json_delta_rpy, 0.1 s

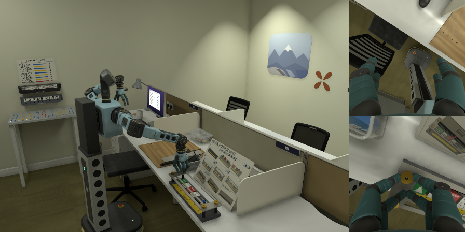R 295 -572 839, 0 0 -100, 22 -97 0, 18, tips 18 -17 131, 19 17 131, -19 5 127, -19 -7 128. L 309 322 1127, 0 1 -100, 34 -94 -1, 112, tips 19 66 131, 19 -66 131, -19 -66 131, -19 66 131. Base. Camera -634 -1800 1672, 56 78 -28, 81 -59 -2

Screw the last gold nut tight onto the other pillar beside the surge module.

{"right": {"position": {"x": 1.4, "y": 3.2, "z": 0.0}, "rotation": {"roll": 0.0, "pitch": 0.0, "yaw": -12.4}, "grip": 0.03}}
